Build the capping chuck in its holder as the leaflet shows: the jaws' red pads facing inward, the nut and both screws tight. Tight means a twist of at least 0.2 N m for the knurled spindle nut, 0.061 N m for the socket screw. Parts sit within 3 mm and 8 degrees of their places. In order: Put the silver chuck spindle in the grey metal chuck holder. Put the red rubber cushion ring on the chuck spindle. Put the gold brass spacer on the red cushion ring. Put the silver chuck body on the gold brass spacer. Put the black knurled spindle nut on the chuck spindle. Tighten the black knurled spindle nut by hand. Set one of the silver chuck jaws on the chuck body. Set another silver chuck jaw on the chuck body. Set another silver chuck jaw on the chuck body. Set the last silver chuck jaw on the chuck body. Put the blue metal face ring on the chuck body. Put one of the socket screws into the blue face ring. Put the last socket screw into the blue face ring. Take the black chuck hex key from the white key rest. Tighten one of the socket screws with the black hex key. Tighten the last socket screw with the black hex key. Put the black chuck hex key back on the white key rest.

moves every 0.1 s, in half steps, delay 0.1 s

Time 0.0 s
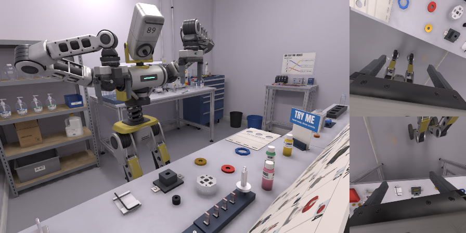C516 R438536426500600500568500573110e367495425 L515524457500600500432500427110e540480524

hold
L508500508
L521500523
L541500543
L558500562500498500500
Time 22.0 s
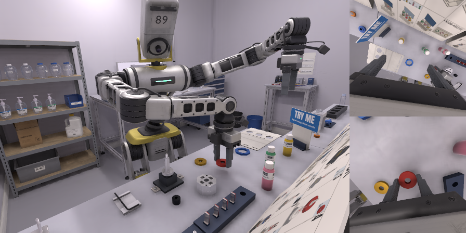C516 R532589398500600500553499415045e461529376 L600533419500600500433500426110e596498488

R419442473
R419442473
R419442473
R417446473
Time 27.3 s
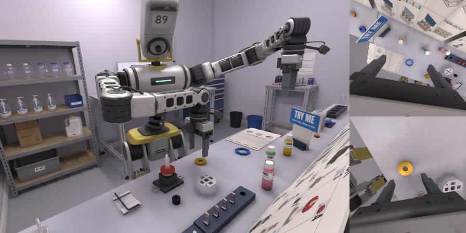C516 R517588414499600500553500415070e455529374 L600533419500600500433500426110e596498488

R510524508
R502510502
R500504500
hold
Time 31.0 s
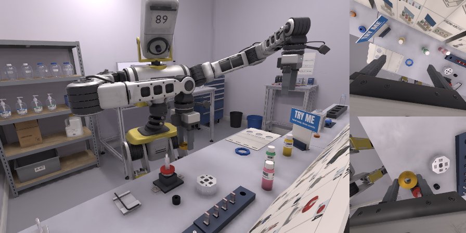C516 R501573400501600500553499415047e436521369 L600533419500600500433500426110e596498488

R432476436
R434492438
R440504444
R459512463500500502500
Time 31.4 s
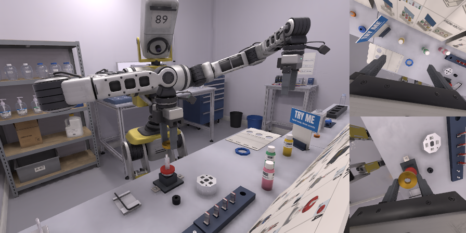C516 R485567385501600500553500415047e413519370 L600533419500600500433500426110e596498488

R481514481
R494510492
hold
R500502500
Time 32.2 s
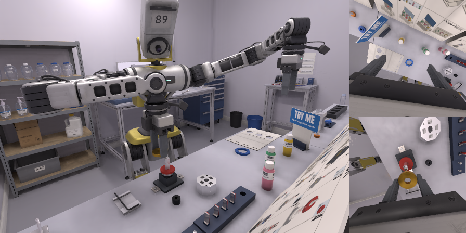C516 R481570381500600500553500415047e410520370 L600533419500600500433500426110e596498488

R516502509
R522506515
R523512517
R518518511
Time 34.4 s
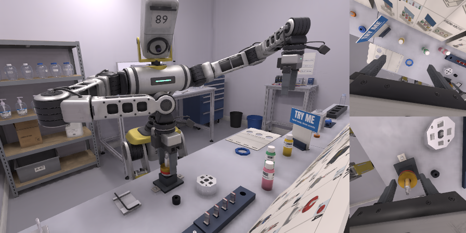C516 R487586385500600500553500415062e416528369 L600533419500600500433500426110e596498488

R500462500e502472498
R500436500e500466498
R510426496500508500500e510468496
R528432491500520500500
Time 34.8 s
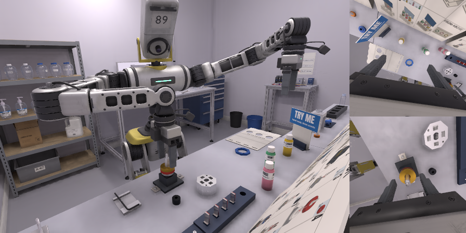C516 R487575384500600500552500415062e417521369 L600533419500600500433500426110e596498488

R555458484500538500500
R577492477500554500500
R587522471500560500518
R585548471500558500500
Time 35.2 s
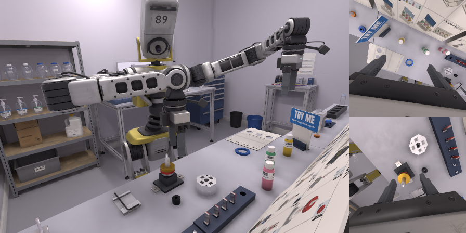C516 R500569380500600500523500403062e431520368 L600533419500600500433500426110e596498488

R575562475500554500500
R565566480500548498500
R549558486498534498500
R526546491498518498500
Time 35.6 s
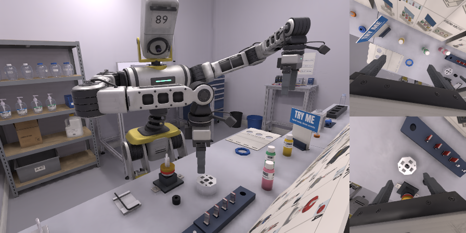C516 R515581375500600501485501401080e444526370 L600533419500600500433500426110e596498488

R510528496
R502512498500502500500
R500504500
R500502500
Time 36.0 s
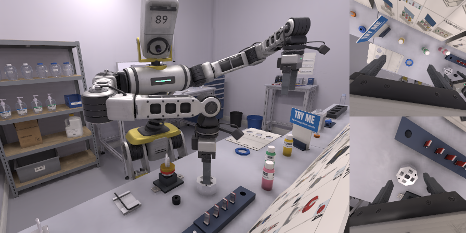C516 R517586374500600500479500402080e446528371 L600533419500600500433500426110e596498488

hold
hold
R500510500
R498522502
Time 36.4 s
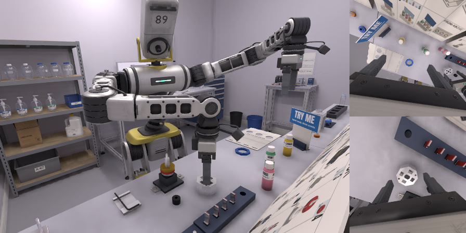C516 R517587374500600500480500402080e446528371 L600533419500600500433500426110e596498488

R498534504500498500500
R500540504
R500536502
R500524500
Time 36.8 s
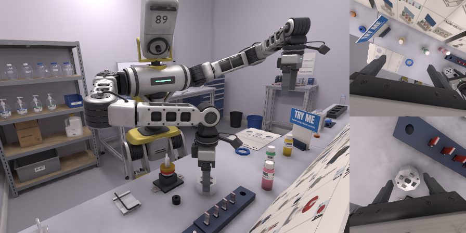C516 R517595375500600500480500402080e446532371 L600533419500600500433500426110e596498488

R500512500
hold
R500502500
R500500500500500500460
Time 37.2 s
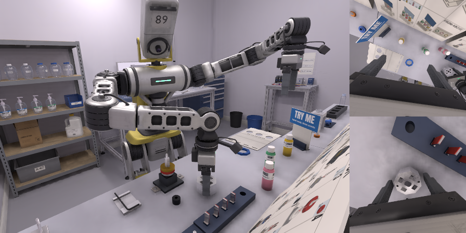C516 R517597375500600500480500402080e446533371 L600533419500600500433500426110e596498488

R500500500500500500460
R500498500500500500460
R500500500500500500490
R500500500500500500490
R500500500500500500490
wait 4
R500492500
R498480500
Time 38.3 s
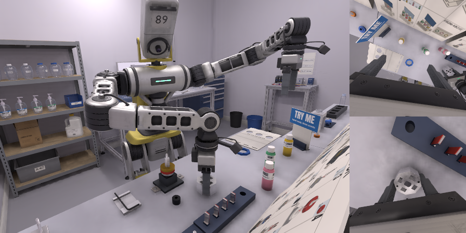C516 R517597375500600500480500402060e446533371 L600533419500600500433500426110e596498488

R492460502
R482442505
R470424509500498500500
R462414509
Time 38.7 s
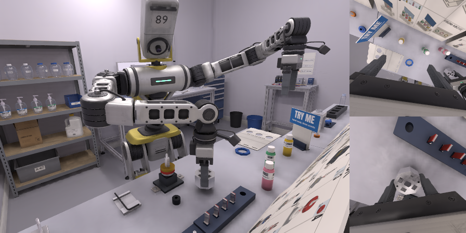C516 R514587376500600500481500402060e441527370 L600533419500600500433500426110e596498488

R458410511500498500500
R454414512500496500500
R443430516
R431450518500496502500e440472498
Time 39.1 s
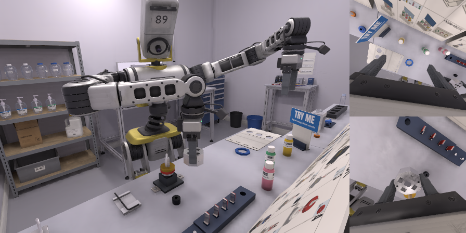C516 R506571378501600500483500402060e435520368 L600533419500600500433500426110e596498488

R417474521500494502500e426480502
R409490525502494500500
R413500523502496500500
R423506519502496502500
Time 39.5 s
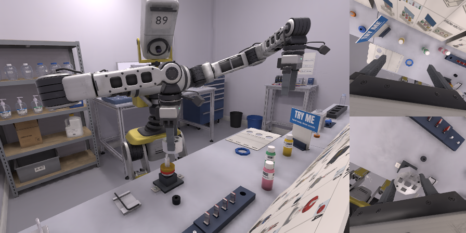C516 R487564383501600500487500401060e414517369 L600533419500600500433500426110e596498488

R449512514
R476514507
R492510502500500500500
R498504500
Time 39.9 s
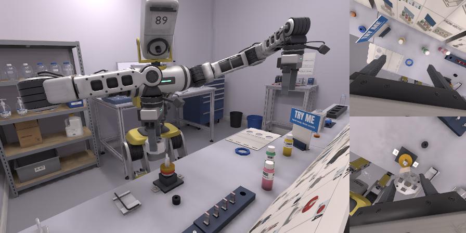C516 R478566386500600500488500401060e407518371 L600533419500600500433500426110e596498488

hold
hold
hold
R508500500
R518500499
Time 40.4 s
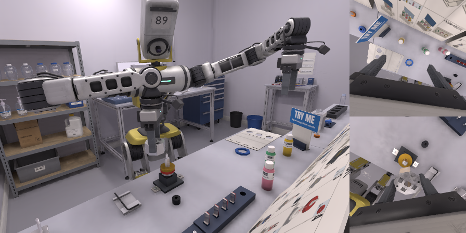C516 R478567386500600500488500401060e408519371 L600533419500600500433500426110e596498488

R530502497500498500500
R538506495
R534512497
R522518497
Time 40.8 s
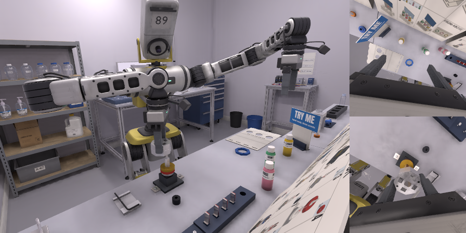C516 R485568385500600500489500401060e415519369 L600533419500600500433500426110e596498488

R510522498
R502524500
R500526500
R500528500
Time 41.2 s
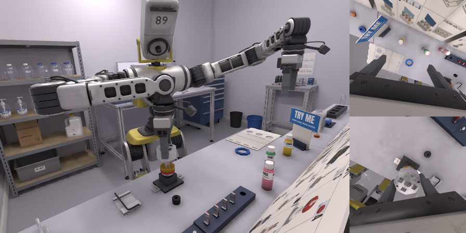C516 R486573385500600500489500401060e416522369 L600533419500600500433500426110e596498488

R500528500
R500526500
R500518500
R500510500
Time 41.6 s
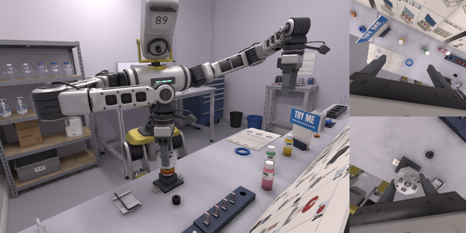C516 R487579384500600500489500401060e416525369 L600533419500600500433500426110e596498488

hold
hold
R500502500500500500514
hold
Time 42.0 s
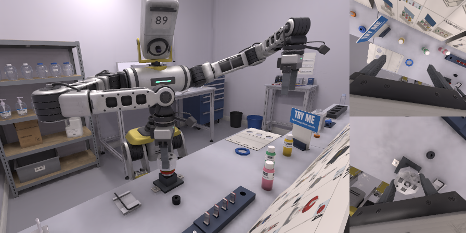C516 R487580384500600500489500401061e416525369 L600533419500600500433500426110e596498488

hold
hold
R500498500
R500490500
R500478500
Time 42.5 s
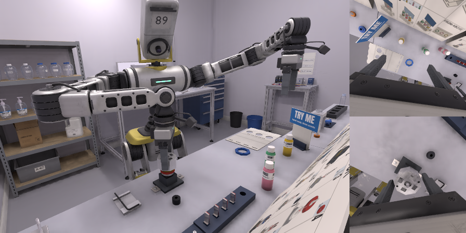C516 R487579384500600500489500401074e416525369 L600533419500600500433500426110e596498488

R498456498500496500500
R494440494500490500500
R483448479500472500500
R475468465500454500472
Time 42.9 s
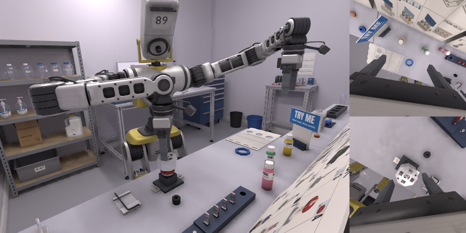C516 R485569383500600500499500400074e414520369 L600533419500600500433500426110e596498488

R473488457500442500500e472492507
R479498455500434502500e476494505
R489504456500430500500
R499506458500430500500
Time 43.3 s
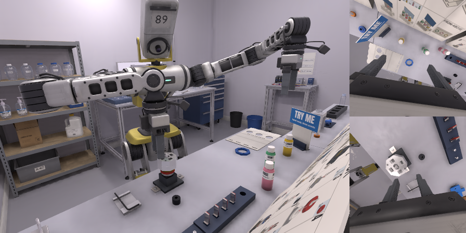C516 R481568373500600501545500411046e409519371 L600533419500600500433500426110e596498488

R511514462498430500500
R523526467498430500500
R533548471500432500500
R541568473500436500500
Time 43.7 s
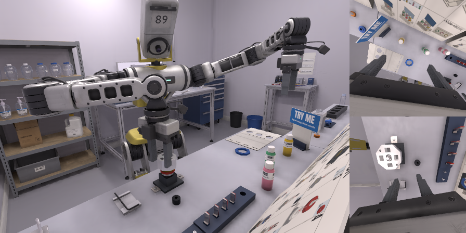C516 R484572366500600500580500440046e411521370 L600533419500600500433500426110e596498488

R541578479498444500500
R539574485498454500500
R526556493500472500500
R512536496500488500500
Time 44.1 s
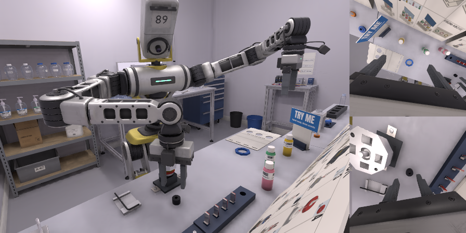C516 R492588362500600500597500474046e420528369 L600533419500600500433500426110e596498488

R504518498498496498500
R502506500
hold
hold
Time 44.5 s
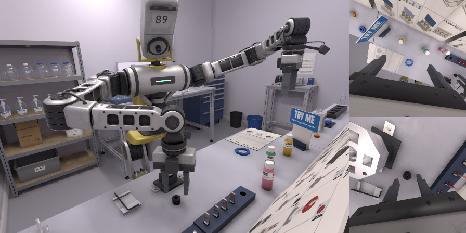C516 R493591362500600500597500477046e421530369 L600533419500600500433500426110e596498488

hold
R498508500
R498518500
R498528500
R500532500
R500528502
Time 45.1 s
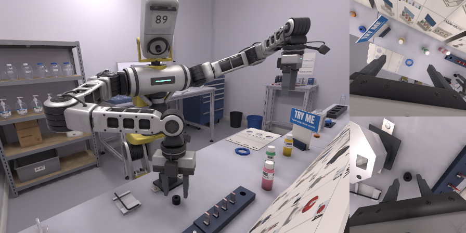C516 R493595362500600500597500477046e421533369 L600533419500600500433500426110e596498488

R500520502
R500510500
R500504500
R500502500
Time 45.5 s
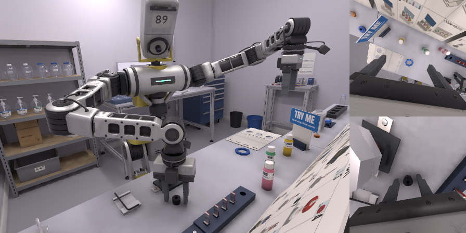C516 R493599362500600500597500477046e422534370 L600533419500600500433500426110e596498488

R500500500500500500460
R500500500500500500460
R500500500500500500460
hold
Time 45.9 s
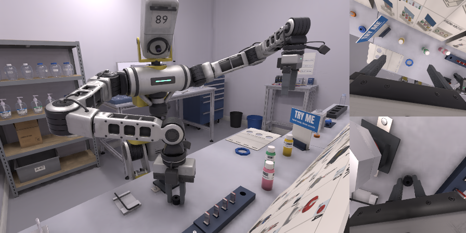C516 R493599362500600500597500477024e422534370 L600533419500600500433500426110e596498488

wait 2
R500490500
R504476502500496500500
R512454510500488500500
R521432521500478500500
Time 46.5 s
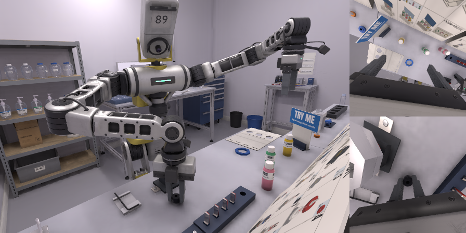C516 R493597362500600500598500478023e422533369 L600533419500600500433500426110e596498488

R527414531500466502500
R529404535500458502500e526452495
R523410539500452500500e524452497
R513424540500446500500
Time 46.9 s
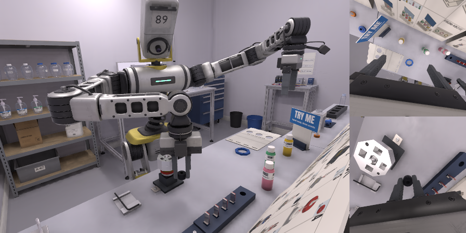C516 R499577369500600500600500506023e427522368 L600533419500600500433500426110e596498488

R495448544500438500500
R477468543502432502500
R459486539502432502500
R449498532500438500500
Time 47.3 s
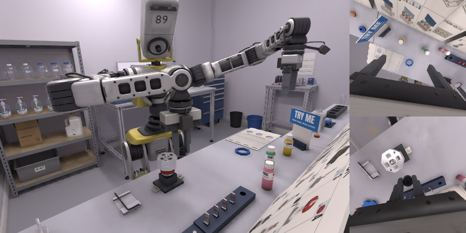C516 R497567379500600500586500552023e424519368 L600533419500600500433500426110e596498488

R457508521500458500500
R474514509500478500500
R490512504
R498506500
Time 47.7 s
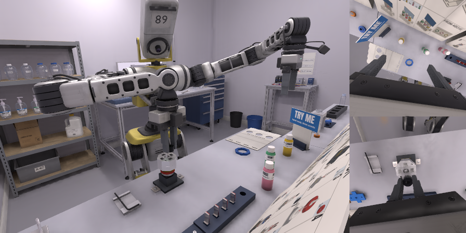C516 R489569382500600500568500573023e418521369 L600533419500600500433500426110e596498488

hold
R500500500
hold
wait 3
R498500502
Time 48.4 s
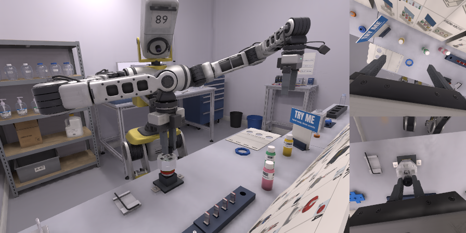C516 R489569382500600500569500573023e418521369 L600533419500600500433500426110e596498488

R496500504
R494502506
R494502506
R494502508
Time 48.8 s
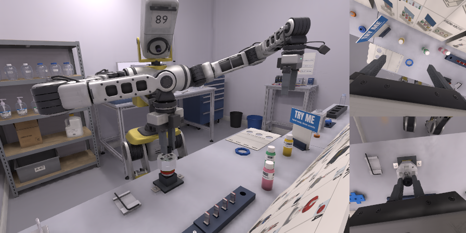C516 R488569383500600500569500573023e417521369 L600533419500600500433500426110e596498488

R494504508
R494506504
R496506502
R500508502
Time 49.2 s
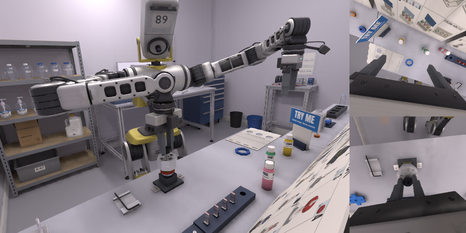C516 R486571384500600500569500573023e416521369 L600533419500600500433500426110e596498488

R500510502
R500510500
R500508500
R500506500
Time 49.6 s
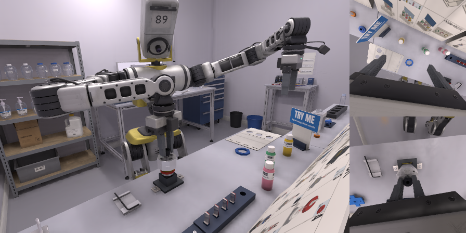C516 R486572385500600500569500573023e416522369 L600533419500600500433500426110e596498488

R500504500
hold
hold
R500502500500546500500
R500502500502592500500e500498500
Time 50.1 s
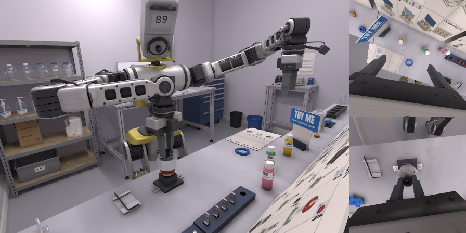C516 R486573385500600500578500563023e416523369 L600533419500600500433500426110e596498488

R500502500502610500500
R500502500500612500500
R500502500500612500500
R500502500500610500500e502498500
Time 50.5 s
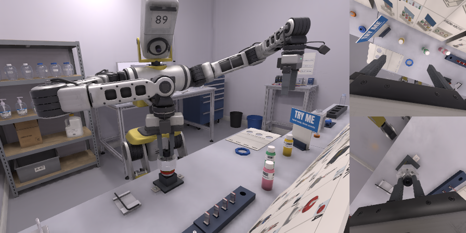C516 R487573385500600500599500485023e416523369 L600533419500600500433500426110e596498488

R500502500500610500500
R500502500500612500500
R500502500502612500500
R500502500502612500500e502496500
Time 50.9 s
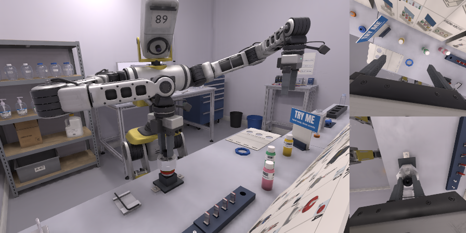C516 R487573384500600500556500417023e416523369 L600533419500600500433500426110e596498488

R500502500500612500500
R500502500500612500500
R500502500500612498500
R500502500500612498500
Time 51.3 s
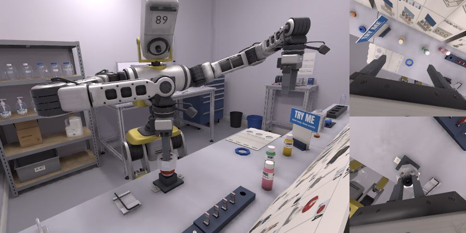C516 R487573384500600500486500401023e416522369 L600533419500600500433500426110e596498488

R500502500500612500500
R502502500500612500500e500494498
R500502500500612500500
R500502500500612500500
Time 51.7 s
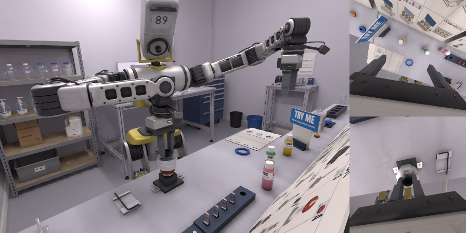C516 R486573385500600500412500453023e416521369 L600533419500600500433500426110e596498488

R500502500500612498500
R500502500500610500500
R500502500500610500500
R500502500500612500500
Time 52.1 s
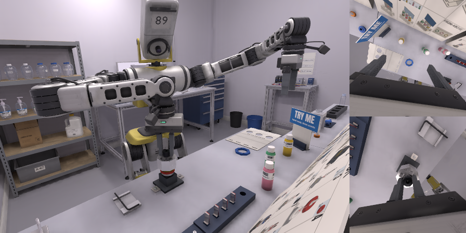C516 R486573385500600500406500533023e416522369 L600533419500600500433500426110e596498488

R500502500500612498500e496494500
R500502500500604500500
R500502500500566500500
R500502500500524500500
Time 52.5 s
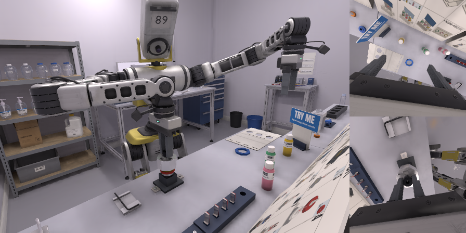C516 R486573385500600500449500586023e416521369 L600533419500600500433500426110e596498488

hold
hold
R500502500500500500513
hold
hold
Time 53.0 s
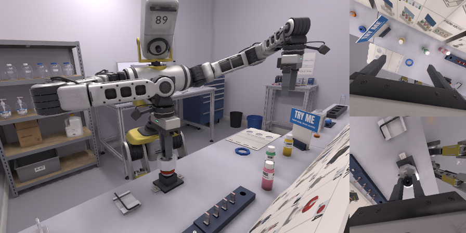C516 R486573385500600500451500587036e416521369 L600533419500600500433500426110e596498488

hold
R500498498500472500500
R500498498500426500500
R500500500500394500500
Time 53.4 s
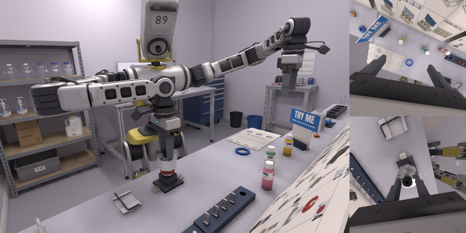C516 R486573384500600500438500579036e416522369 L600533419500600500433500426110e596498488

R500500500500382500500
R500500500500380500500
R500500500500382500500
R500500500500382500500e502494500
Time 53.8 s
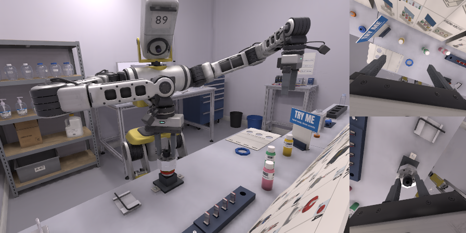C516 R486573385500600500400500503036e416522369 L600533419500600500433500426110e596498488

R502500500500382500500
R502500500500382500500
R500500500500382500500
R500500500500382500500
